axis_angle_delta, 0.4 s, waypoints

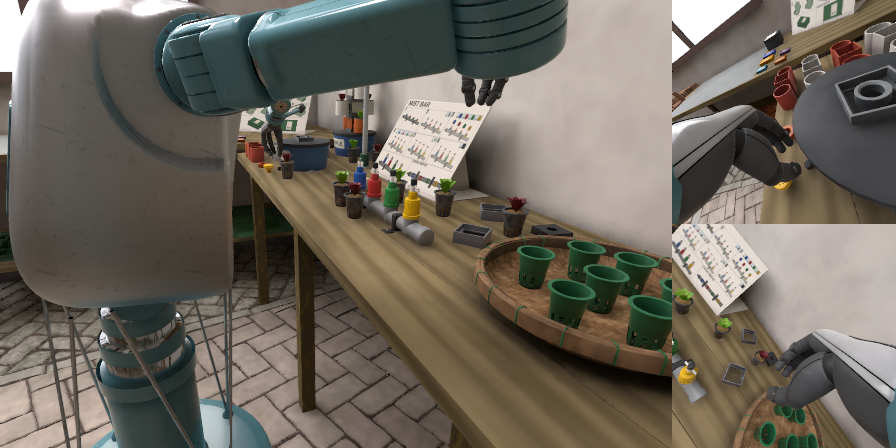R 520 -299 1052, 0 0 -100, 100 0 0, 26, tips 15 26 125, 23 67 125, 7 67 125. L 591 571 829, 21 4 -98, 18 -98 0, 26, tips 15 -26 124, 24 -67 125, 7 -68 125. Base. Camera -82 -720 1078, 56 76 -34, 81 -59 1

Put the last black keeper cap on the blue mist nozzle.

right gripper: 2.6; thumb: 0.0 0.0 0.0; index: 0.0 0.0 0.0; middle: 0.0 0.0 0.0
left position: 1.1 0.1 -5.3; rotation: 0.30 -0.48 -0.82 0.1; gripper: 2.6; thumb: 0.0 0.0 0.0; index: 0.0 0.0 0.0; middle: 0.0 0.0 0.0
base: 0.0 0.0 0.0
